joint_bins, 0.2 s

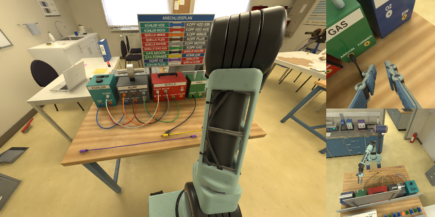R joints 4 21 -30 106 36 24 -35, 579 -282 109, 53 -22 -82, -39 -92 -1, 25. Torso joints 253. Base. Head -9 41. Camera 3 122 547, 74 -11 -66, -15 -99 0

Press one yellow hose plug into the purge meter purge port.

108 126 102 137 115 121 164 46 128 128 128 128 128 128
